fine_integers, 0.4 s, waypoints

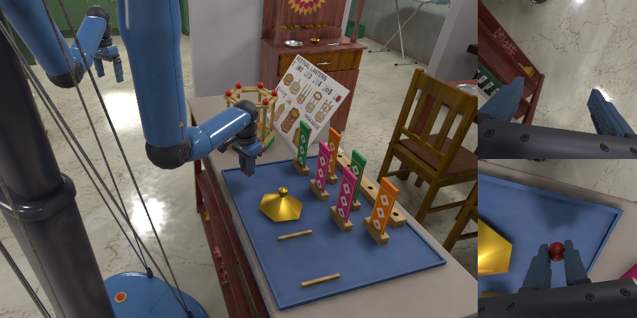R 417 -246 874, 10 -4 -99, 34 94 0, 22. L 482 418 1041, 0 0 -100, 0 100 0, 94. Base. Camera -376 -631 1535, 72 38 -57, 49 -87 3
41656,-24600,87360,5295,29895,-301,2238,48151,41779,104122,0,-31414,-1,9400,0,0,0

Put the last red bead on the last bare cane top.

51032,-18154,98597,5300,29916,-279,1790,48206,41795,104090,0,-31413,1,9400,-21,6,1
